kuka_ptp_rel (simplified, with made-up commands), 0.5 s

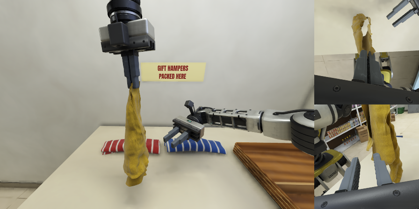R joints 98 29 -114 68 6 92 -106, 421 -45 211, -64 75 -14, 76 65 0, 25. L joints 148 12 -118 68 -30 103 -147, 397 59 407, -5 -5 -100, -27 -96 6, 2. Torso joints 334. Base. Head 0 20. Camera 133 0 448, 94 0 -34, 0 -100 0

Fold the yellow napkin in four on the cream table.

R: PTP_REL {A1 -0.37, A2 0.27, A3 0.15, A4 2.93, A5 -0.37, A6 -2.79, A7 -0.44}
L: GRIP(0.0)
